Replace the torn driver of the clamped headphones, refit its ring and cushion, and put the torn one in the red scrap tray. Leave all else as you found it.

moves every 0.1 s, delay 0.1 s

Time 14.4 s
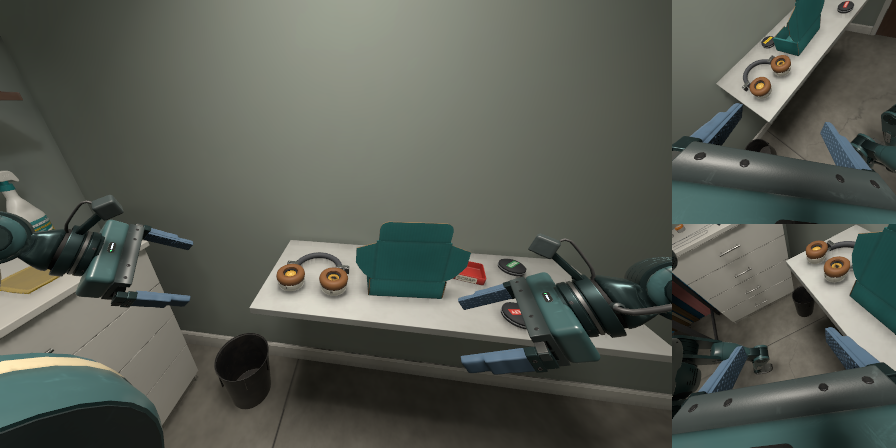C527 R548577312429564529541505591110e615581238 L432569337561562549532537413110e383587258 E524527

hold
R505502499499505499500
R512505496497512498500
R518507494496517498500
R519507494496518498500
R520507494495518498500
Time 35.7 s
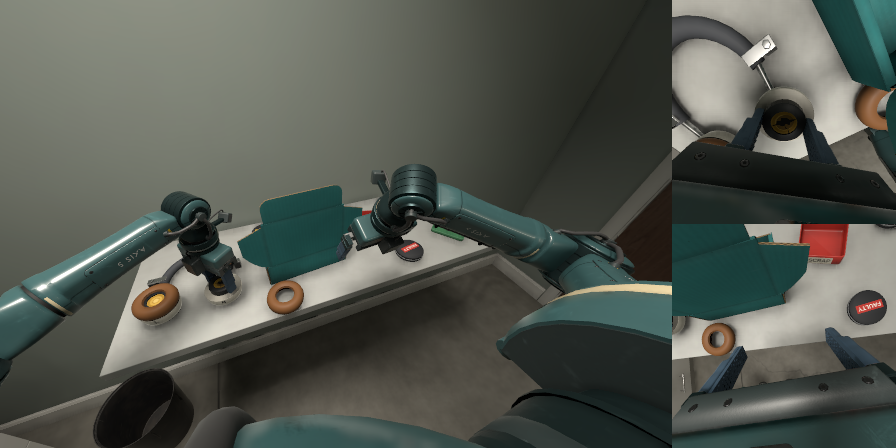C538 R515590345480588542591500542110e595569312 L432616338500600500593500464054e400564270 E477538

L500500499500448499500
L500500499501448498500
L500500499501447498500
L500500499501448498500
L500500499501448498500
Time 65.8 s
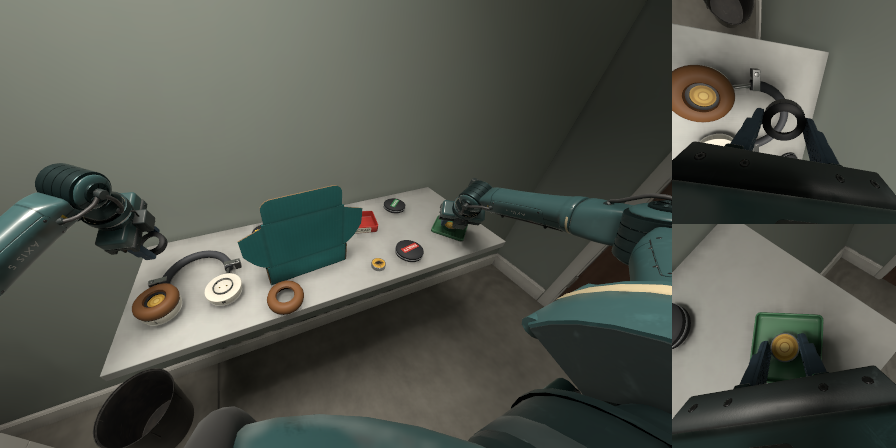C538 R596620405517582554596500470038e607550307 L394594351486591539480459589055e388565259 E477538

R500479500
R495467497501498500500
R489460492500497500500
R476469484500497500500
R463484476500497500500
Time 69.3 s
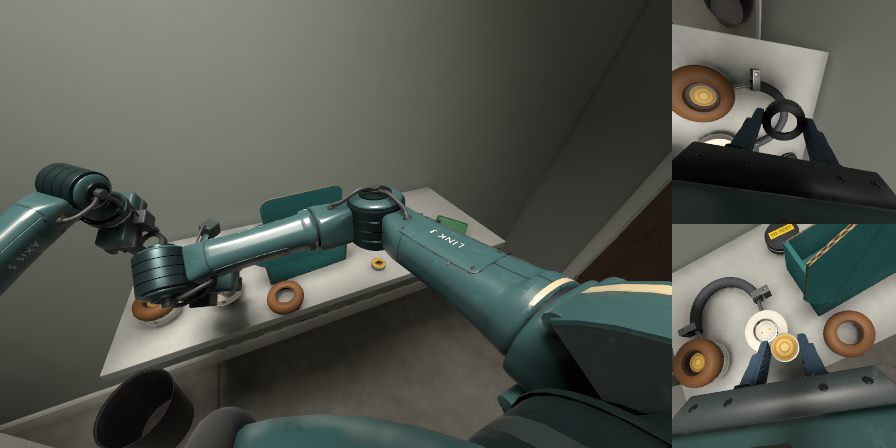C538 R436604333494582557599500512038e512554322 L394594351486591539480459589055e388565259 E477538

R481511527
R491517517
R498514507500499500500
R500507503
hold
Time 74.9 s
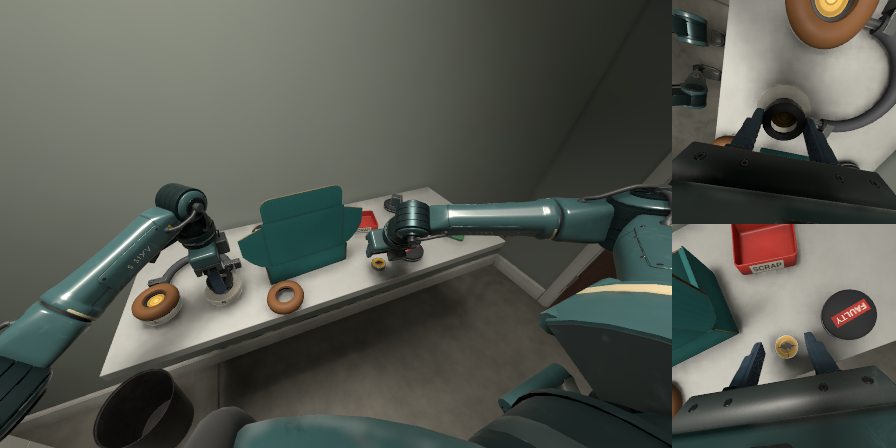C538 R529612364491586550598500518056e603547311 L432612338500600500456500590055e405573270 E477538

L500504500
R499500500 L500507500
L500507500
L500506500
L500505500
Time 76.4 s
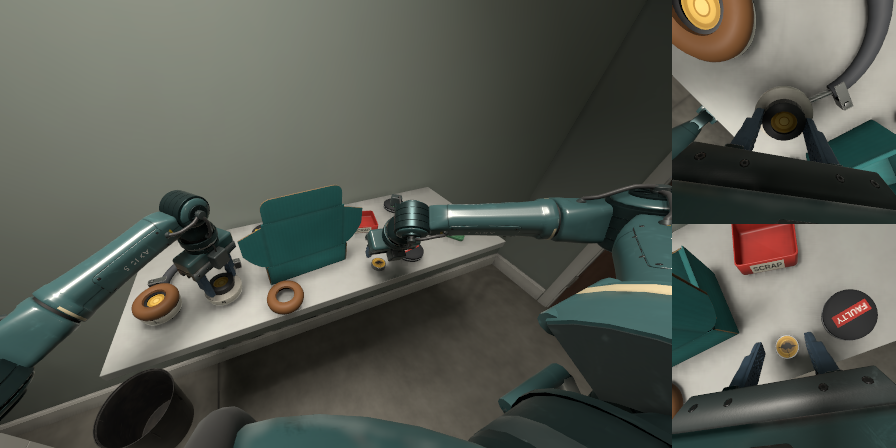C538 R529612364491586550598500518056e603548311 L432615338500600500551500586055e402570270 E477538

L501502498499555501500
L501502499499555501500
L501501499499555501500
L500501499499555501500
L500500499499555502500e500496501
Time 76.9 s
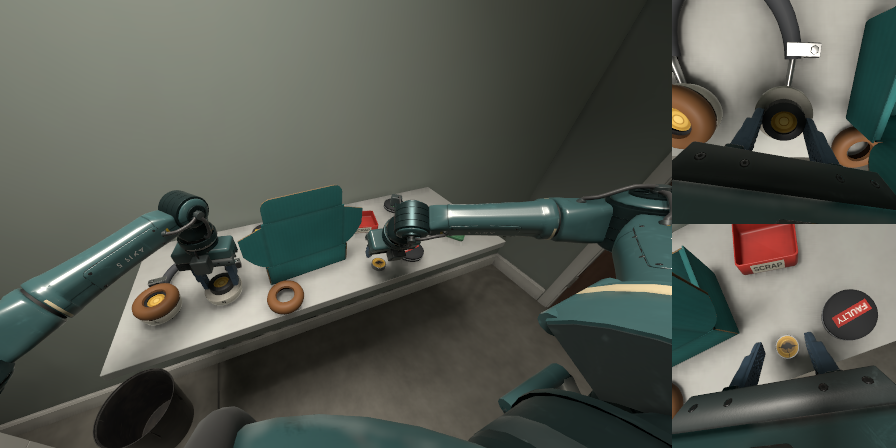C538 R529612364491586550598500518056e603548311 L432616338501600500600499495055e400565270 E477538

L500500499500555502500
L500499500500554502500
L500499500500555503500
L500498500501551503500
L500498500501532502500
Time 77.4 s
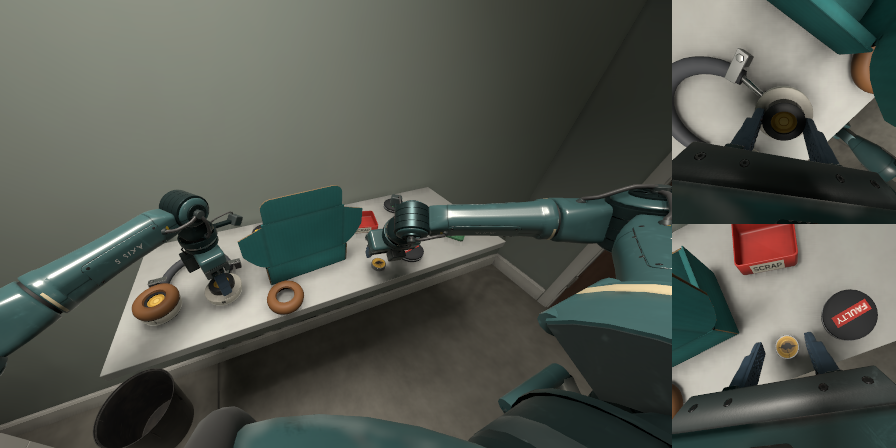C538 R529612364491586550598500518056e603548311 L432616338501600498552498415055e399562271 E477538

L500497500502513501500
hold
hold
L500499500500500500500
hold
hold
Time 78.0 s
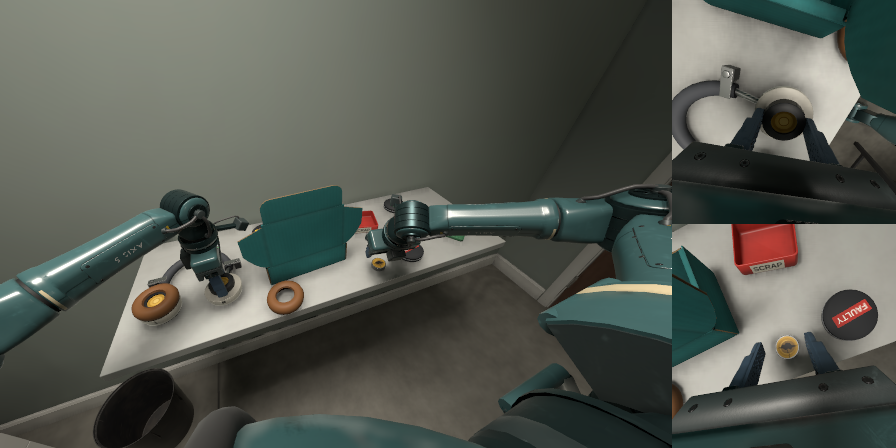C538 R529612364491586550598500518056e603548311 L432616338501600498542498409055e399562271 E477538

hold
L500499499500500500510
L500499499500500500509
L500500500
hold
L500500500500498500500
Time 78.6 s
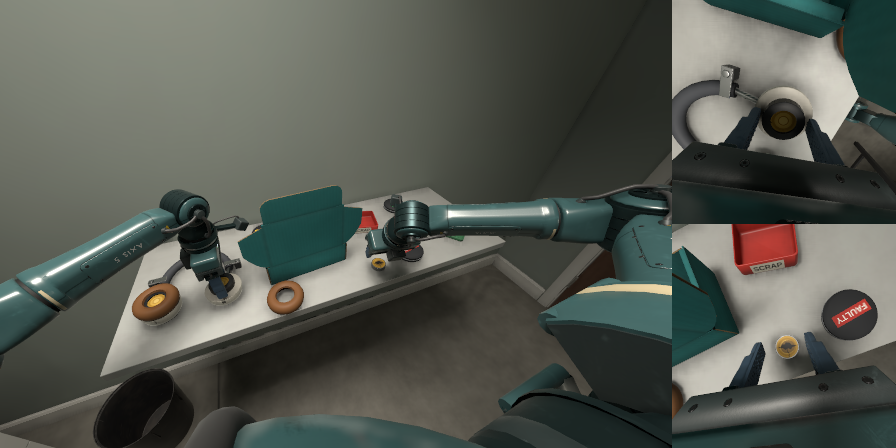C538 R529612364491586550598500518056e603548311 L432616338501600498542498409064e399562271 E477538

L500499500501483501500
L500499500502464501500
L500499500501452500500
L499500500500449499500
L500500500500449499500
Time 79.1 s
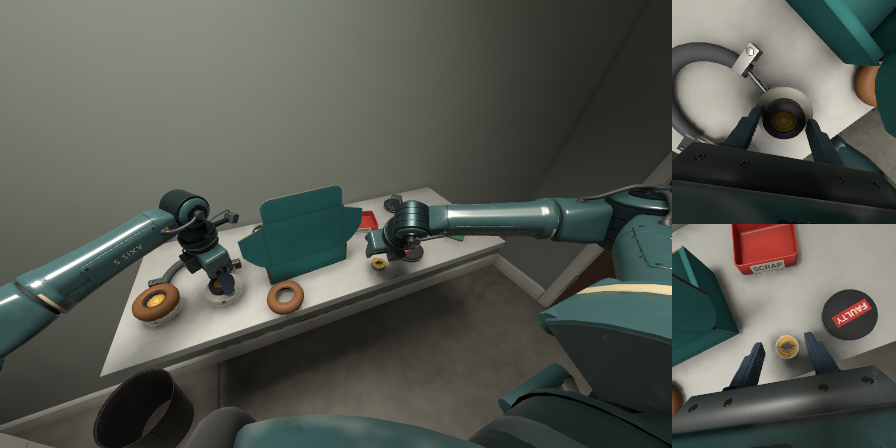C538 R529612364491586550598500518056e603548311 L432615338500600500587500451064e399563270 E477538

L500501500500450500500
L500500500500450500500
L500501500500449499500
L500501500500449499500
L500501500500450500500e504510498
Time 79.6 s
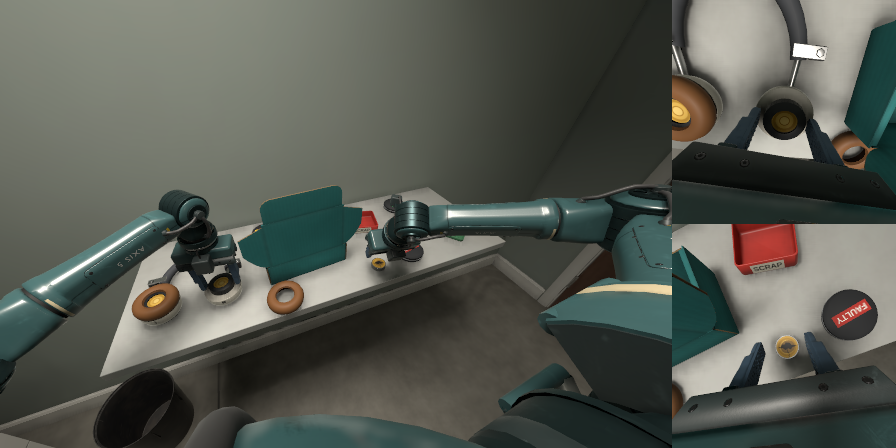C538 R529612364491586550598500518056e603548311 L432616338501600500592500540064e400566270 E477538

L500500500500450500500
L501500500500450499500
L500500500500449499500
L500501500500449500500
L500501500500450500500
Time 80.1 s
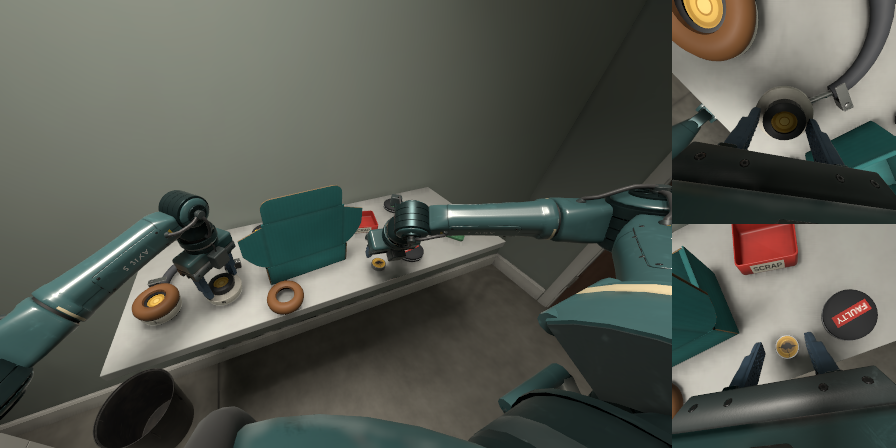C538 R529612364491586550598500518056e603548311 L432615338500600500523500597064e403571270 E477538

L500501500500450500500
L500500500500449499500
L500500500500451499500
L500501500500466500500
hold
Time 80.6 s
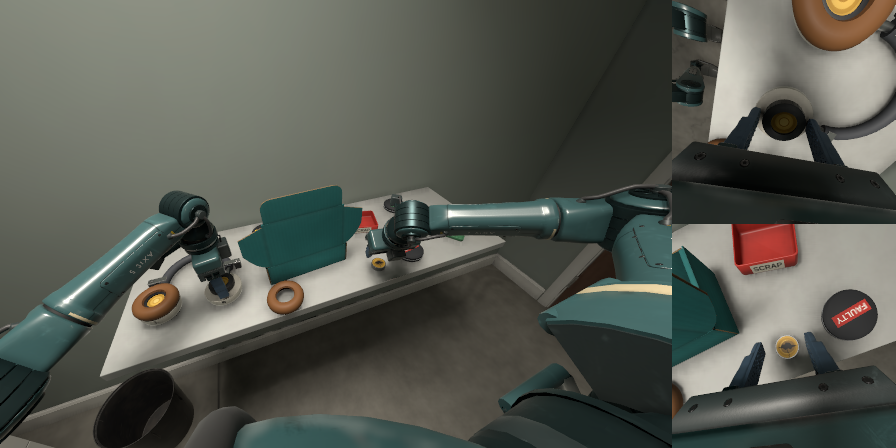C538 R529612364491586550598500518056e603548311 L432616338501600500446500584064e405574269 E477538

L500500500500497500500
hold
hold
L500500500500501500484
hold
hold
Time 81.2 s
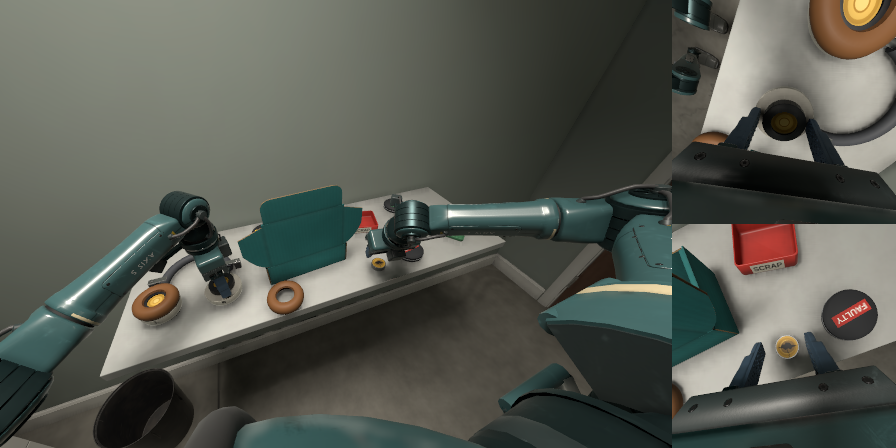C538 R529612364491586550598500518056e603548311 L432616338500600500442500581059e405574269 E477538

hold
L500500499500501500500
L500500500500516500500
L500500500500536501500
L500500500500548501500e496495500
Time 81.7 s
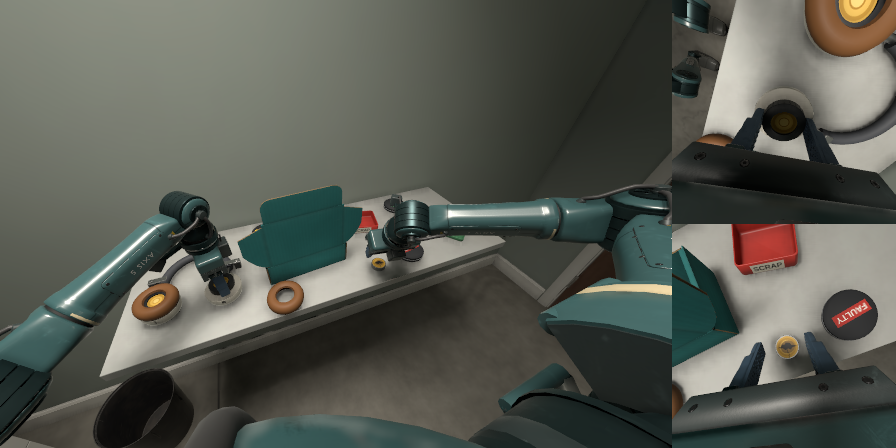C538 R529612364491586550598500518056e603548311 L432616338500600500449500586055e405574269 E477538

L500500500500550501500
L500500499500551501500
L500499499500551501500
L500499499500550501500
L500499500500550501500
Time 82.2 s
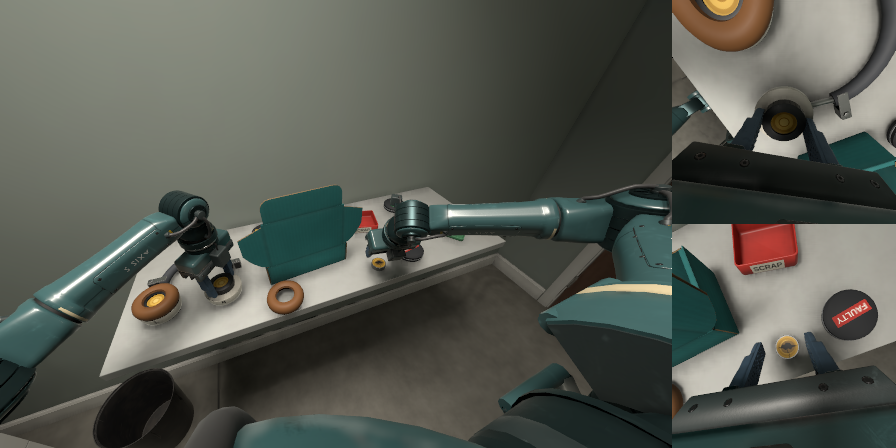C538 R529612364491586550598500518056e603547311 L432616338501600500544500590055e402569270 E477538

L500499499501551501500
L500499499501551501500
L500499499500551501500
L500499499500551502500
L500499499500551502500
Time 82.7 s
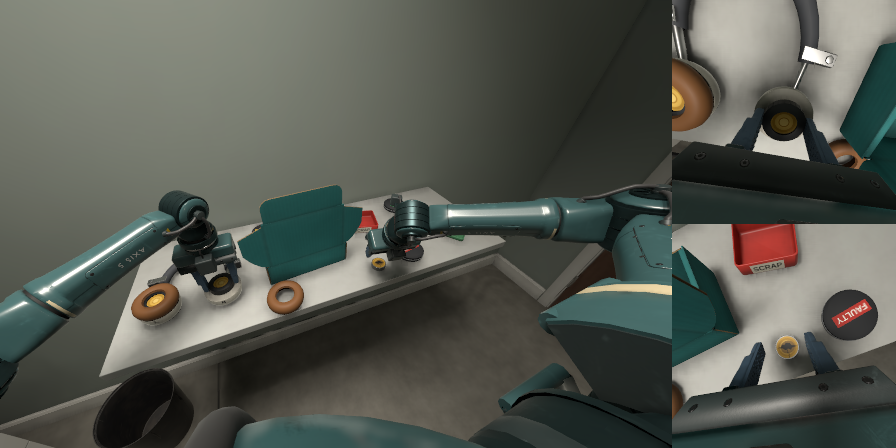C538 R529612364491586550598500518056e603547311 L432616338501600500598499519055e400565270 E477538

L500499499500550502500
L500499499501550502500
L500499499501551502500
L500499499501551502500
L499499500501549502500
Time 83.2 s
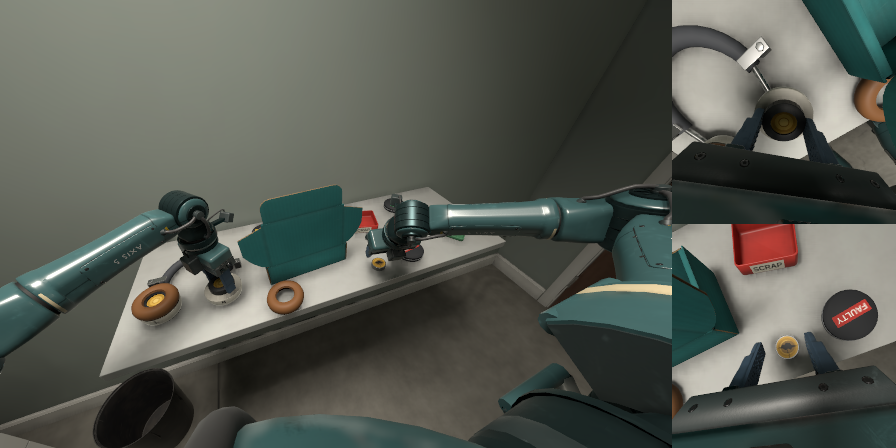C538 R529612364491586550598500518056e603547311 L432616338502600499574498433055e399562271 E477538

L499499500501534502500
L499499500501515502500
hold
hold
L499499500502500502510
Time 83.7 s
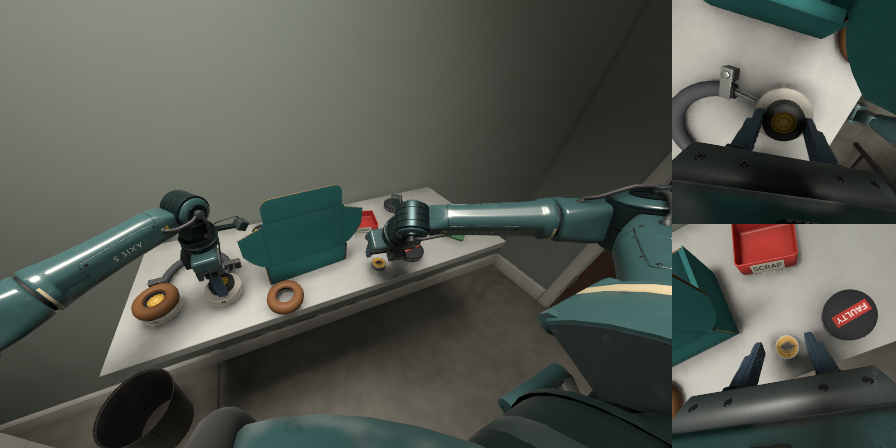C538 R529612364491586550598500518056e603547311 L432616338501600498542498409055e399561271 E477538

hold
hold
hold
L500500500500498500500
L500500500500483499500e502506499
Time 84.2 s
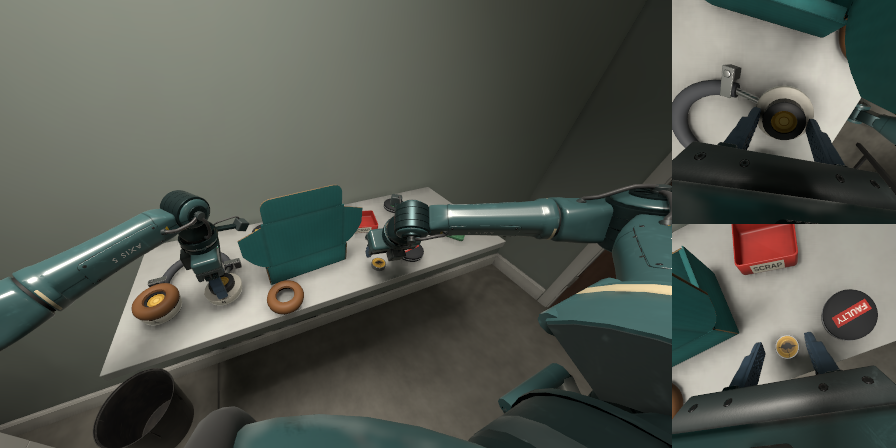C538 R529612364491586550598500518056e603547311 L432616338500600500542500409065e398561271 E477538

L500500500500464499500
L501501500500452500500
L501501500500449500500
L500500500500450499500
L499500500500450499500
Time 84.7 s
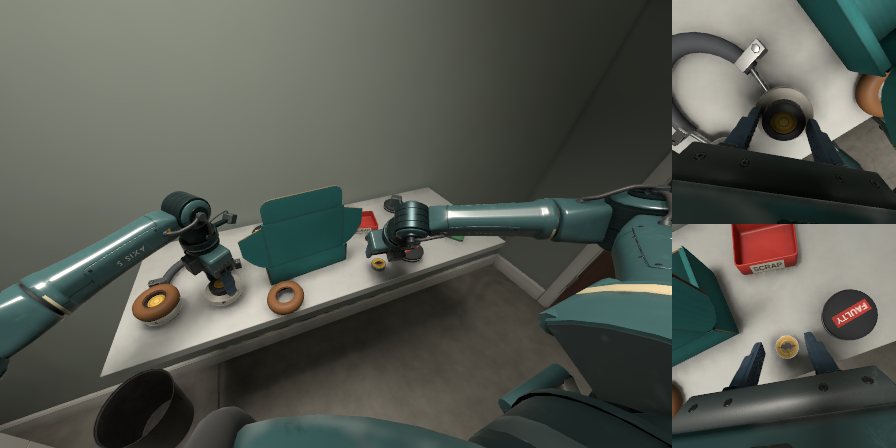C538 R529613364491586550598500518056e603548311 L432616338500600500587500451065e400564270 E477538

L500500500500449499500
L501500500500449500500
L500500500500450500500
L500500500500450500500
L500500500500449499500
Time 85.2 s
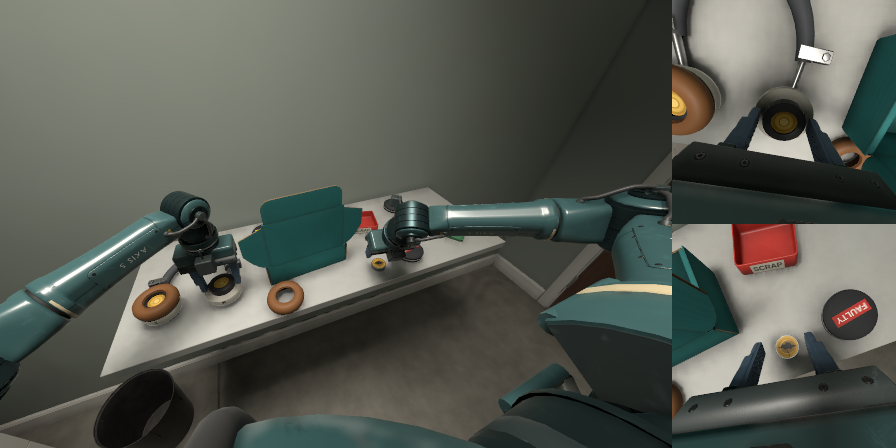C538 R529613364491586550598500518056e603548311 L432616338500600500592500540065e401567270 E477538

L501500500500450499500e504509499
L500500500500450500500
L500500499500450500500
L499500500500449500500
L500500500500449500500
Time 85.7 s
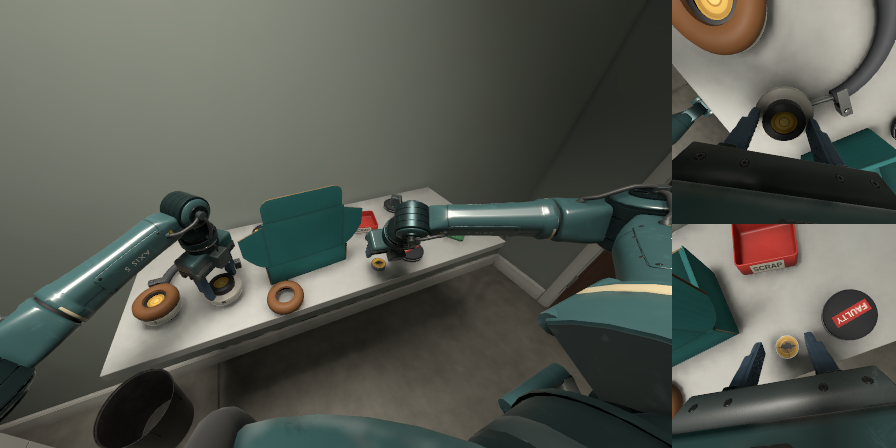C538 R529612364491586550598500518056e603548311 L432616338500600500514500599065e403571270 E477538

L500501500500450499500
L500500500501451499500
L500500500500466500500e505508498
L500500500500486500500
hold
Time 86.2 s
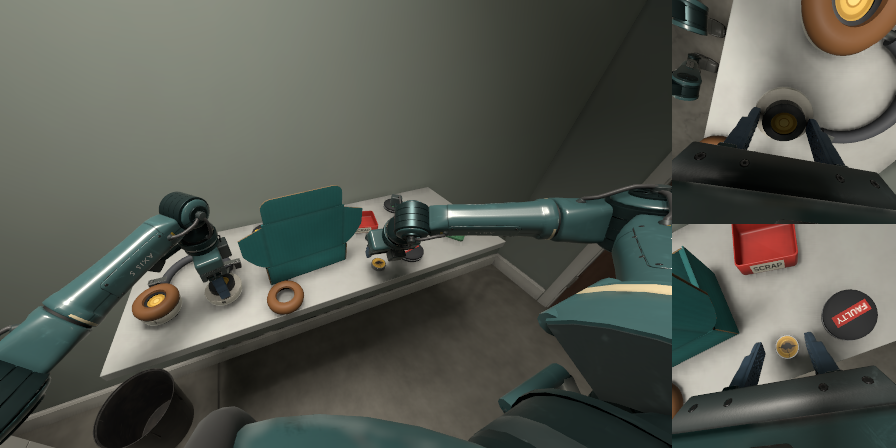C538 R529612364491586550598500518056e603548311 L432616338500600500444500583065e405575269 E477538

L500500500500500500500
hold
L500500500500500500484
hold
hold
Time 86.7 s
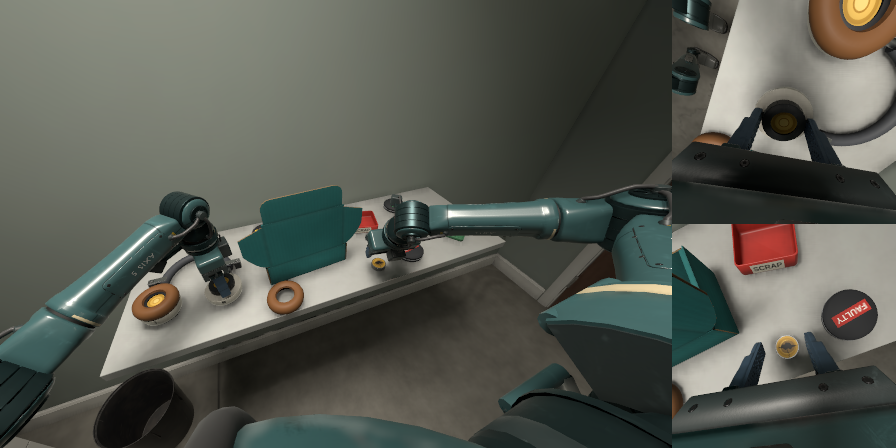C538 R529612364491586550598500518056e603548311 L432616338500600500441500581056e405575269 E477538

hold
L500500500500502500500
L500500500500517500500
L500500500500536501500
L500500500500547501500
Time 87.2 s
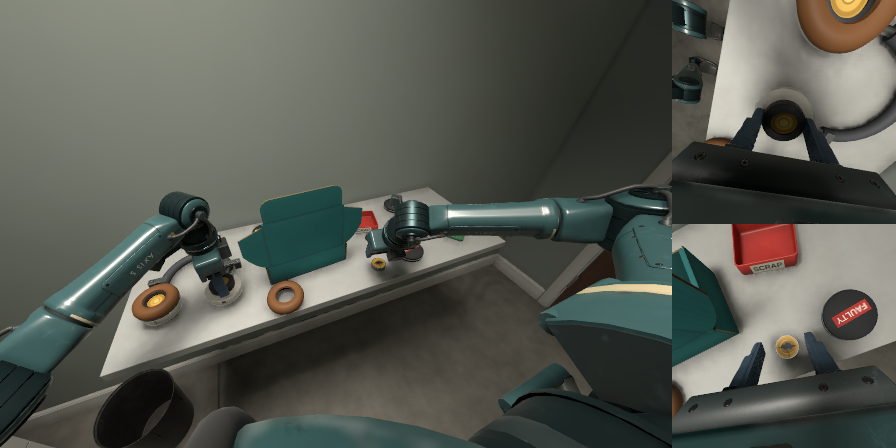C538 R529612364491586550598500518056e603548311 L432616338500600500464500593055e404574269 E477538

L500500500500550501500
L500500500500551501500
L500500500500551501500
L501500499500551501500
L500500499500551501500
